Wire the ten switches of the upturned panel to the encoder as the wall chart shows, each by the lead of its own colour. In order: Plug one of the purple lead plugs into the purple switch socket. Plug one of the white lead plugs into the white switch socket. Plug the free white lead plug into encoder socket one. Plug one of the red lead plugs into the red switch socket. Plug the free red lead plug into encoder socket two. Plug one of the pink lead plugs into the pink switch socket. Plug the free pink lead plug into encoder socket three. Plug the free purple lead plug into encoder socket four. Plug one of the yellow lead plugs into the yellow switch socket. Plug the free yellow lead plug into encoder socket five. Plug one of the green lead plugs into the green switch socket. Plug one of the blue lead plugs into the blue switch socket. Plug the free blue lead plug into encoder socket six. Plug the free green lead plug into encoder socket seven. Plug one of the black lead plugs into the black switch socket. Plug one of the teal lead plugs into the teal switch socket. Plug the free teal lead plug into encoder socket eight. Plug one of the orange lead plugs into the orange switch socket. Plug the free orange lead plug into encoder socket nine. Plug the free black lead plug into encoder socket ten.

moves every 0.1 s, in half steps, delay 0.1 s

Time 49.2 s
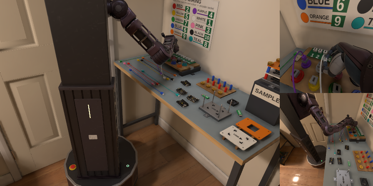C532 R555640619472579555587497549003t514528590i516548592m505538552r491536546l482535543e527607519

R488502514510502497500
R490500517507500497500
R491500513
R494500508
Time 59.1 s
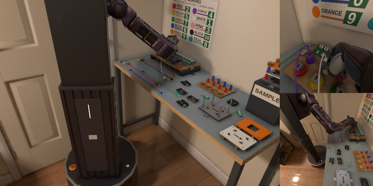C532 R553643623463581546577498564003t516527590i515548591m505538553r491536546l482535543e534601523

R497510500503510502500
R496510502492502497500
hold
hold
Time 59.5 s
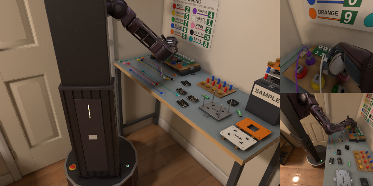C532 R553643623465580549580498560003t515527590i515549592m505538553r491536546l482535543e531604522

R497510500
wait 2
R497504500t500510495i502490495
R500500500t500501500i500499500
R500498500t500498500i500502500
R500498500501500498500t500497500i500503500
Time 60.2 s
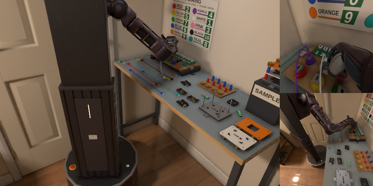C532 R553643623465580548580499560003t515527591i515548592m505538553r491536546l482535543e532603522

Ri500503500
hold
R501496496
R506490487t500498500i500502500
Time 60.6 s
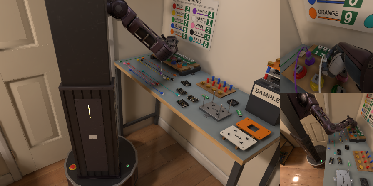C532 R553643623465580548580498560008t515524591i515552592m505538553r491536546l482535543e532603522

R515480476
R518476471t499500500i499503500m500499504r500499503l500500502
R511482478m500500505r501497504l500499503
Rm500500505r500499504l501498505
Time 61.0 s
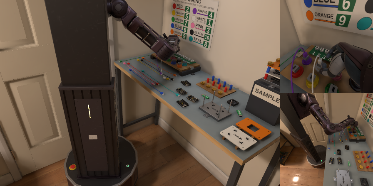C532 R556640618466580548580498560010t515523591i515554592m505538554r491536547l482535543e533600518

Rt500501500m500500505r500499502l500499503
Rm500499504r500500502
Rm500499504l500500501
Rr500500502
